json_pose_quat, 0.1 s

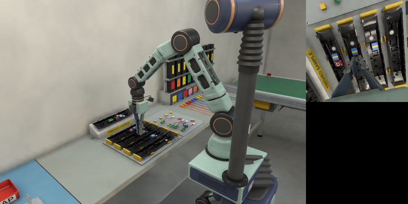R 492 49 846, 0 0 -100, -100 1 0, 8. Base. Camera -306 800 1448, 63 -68 -37, -74 -67 -3
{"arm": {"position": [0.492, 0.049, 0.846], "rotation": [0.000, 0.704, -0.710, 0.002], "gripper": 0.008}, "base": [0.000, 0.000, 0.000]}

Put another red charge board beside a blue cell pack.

{"arm": {"rotation": [0.000, 0.703, -0.711, 0.003], "gripper": 0.019}}
